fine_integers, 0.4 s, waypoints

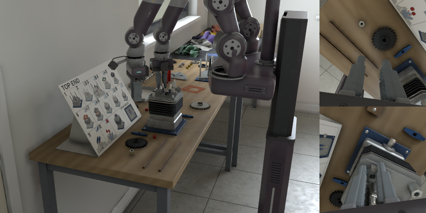R 379 11 172, 0 0 -100, -79 -61 0, 16. L 373 303 219, -1 0 -100, 61 -79 0, 27. Base. Camera -159 1514 694, 32 -88 -36, -94 -34 0
37874,1119,17245,28157,-13932,-1,1622,37304,30295,21929,29701,10185,-156,2681,0,0,0

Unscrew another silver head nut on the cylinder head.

37982,1003,17172,31410,70,-22,1223,37342,30288,21920,29704,10187,-163,2681,-8,0,0
